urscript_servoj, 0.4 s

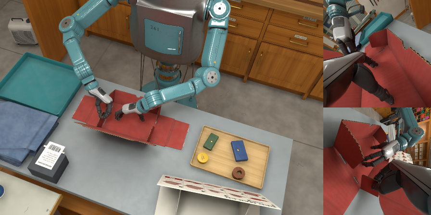R joints 63 41 -63 90 78 -47 -65, 588 -145 74, 53 1 -85, -2 100 0, 0, tips 14 40 124, 21 52 125, 4 52 124. L joints 58 9 -56 71 66 -63 -36, 527 -34 15, 1 -4 -100, -21 98 -4, 96, tips 17 12 123, 21 -98 127, 6 -104 125. Torso joints 282. Base. Camera 1305 332 1337, -55 -15 -82, -31 95 3
servoj([1.0968, 0.7185, -1.0929, 1.5794, 1.3558, -0.8129, -1.1303]) # right
rq_move(255) # right
set_thumb([0.014, 0.040, 0.124]) # right
set_index([0.021, 0.052, 0.125]) # right
set_middle([0.004, 0.052, 0.124]) # right
servoj([1.0115, 0.1640, -0.9810, 1.2319, 1.1464, -1.0982, -0.6218]) # left
rq_move(0) # left
set_thumb([0.017, 0.012, 0.123]) # left
set_index([0.021, -0.098, 0.127]) # left
set_middle([0.006, -0.104, 0.125]) # left
set_torso([0.282])
set_base([0.000, 0.000, 0.0000])

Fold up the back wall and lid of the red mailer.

servoj([0.9888, 0.7769, -1.1119, 1.7120, 1.2127, -0.7029, -1.0498]) # right
rq_move(254) # right
set_thumb([0.018, 0.066, 0.112]) # right
set_index([0.019, 0.034, 0.117]) # right
set_middle([0.005, 0.045, 0.121]) # right
servoj([0.9927, 0.1646, -0.9809, 1.2025, 1.1490, -1.0754, -0.6494]) # left
rq_move(33) # left
set_thumb([0.016, 0.002, 0.126]) # left
set_index([0.021, -0.097, 0.127]) # left
set_middle([0.004, -0.101, 0.126]) # left
set_torso([0.281])
set_base([0.000, 0.000, 0.0004])
